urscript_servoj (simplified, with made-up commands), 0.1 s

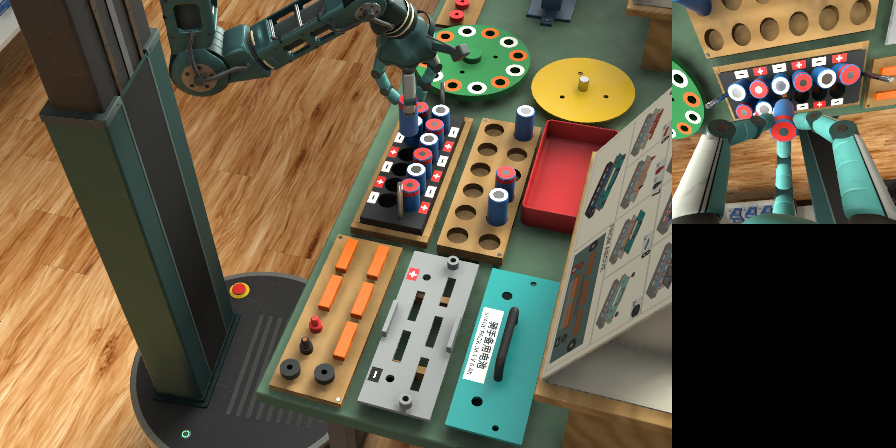R joints -15 -9 127 19 -82 154, 351 108 155, 1 0 -100, -71 -70 0, 26, tips 0 -22 152, 18 11 152, -18 10 152. Torso joints 803. Base. Camera 563 -1014 1114, -21 64 -74, 97 22 -8
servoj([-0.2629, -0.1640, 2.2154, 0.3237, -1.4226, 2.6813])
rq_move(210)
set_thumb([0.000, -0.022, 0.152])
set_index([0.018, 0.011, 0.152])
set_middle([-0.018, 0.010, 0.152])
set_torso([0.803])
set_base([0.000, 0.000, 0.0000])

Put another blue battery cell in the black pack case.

servoj([-0.2722, -0.1840, 2.1642, 0.3184, -1.3593, 2.6724])
rq_move(236)
set_thumb([0.000, -0.006, 0.145])
set_index([-0.001, -0.001, 0.141])
set_middle([0.002, -0.002, 0.141])
set_base([0.000, 0.000, 0.0002])
